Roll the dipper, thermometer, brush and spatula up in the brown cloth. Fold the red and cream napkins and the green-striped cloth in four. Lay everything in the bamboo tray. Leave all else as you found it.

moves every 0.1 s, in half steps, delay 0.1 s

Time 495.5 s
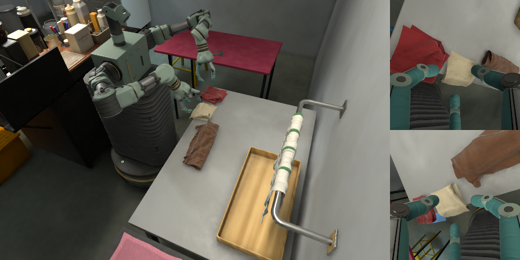C546 R500702494547587516413548491059t500463647i532519646m468519647e421648438 L524701546518587454549452428060t500538647i533481647m467481647e517660641

R541462456539516493500 L562464501470482526500
R540464458539518493500 L561466503470480526500
R540466458539520493500 L561466503470480526500
R540468458539520493500 L559468501471480525500
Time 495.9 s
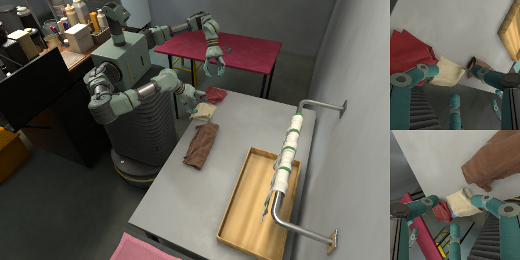C546 R507696487551581530414551508059t500463647i532519646m468519647e416653435 L534696545511581442563449441060t500538647i533481647m467481647e517666646

R538470457541520495500 L559470501471480525500
R537470458539518493500 L558472503468480525500
R537474458539518493500 L557474501470480526500
R537476461539520493500 L555476503470480526500
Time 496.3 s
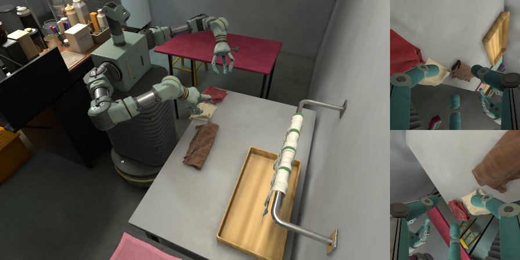C546 R514691480557571541418550528059t500463647i532519646m468519647e415659433 L544691545507571430575451457060t500538647i533481647m467481647e516671649

R536478462541520495500 L554476501470480526500
R536478462541520495500 L552478503470480526500
R534480464539520493500 L550480503470480526500
R534482467538518495500 L550482503470480526500
